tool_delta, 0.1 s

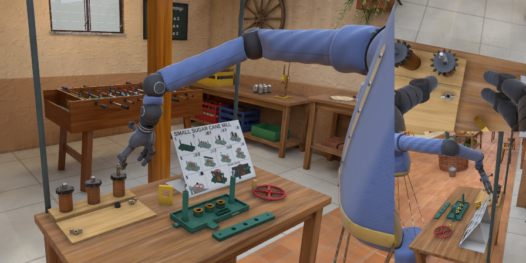R -241 510 1334, -32 88 34, 69 -3 73, 69, tips 0 -47 177, 15 45 178, -15 45 178. Base. Camera 685, 1 27 96, 100 -3 0

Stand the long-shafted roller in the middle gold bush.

R533474515506504492500t500500500i500500500m500500500 B500500500
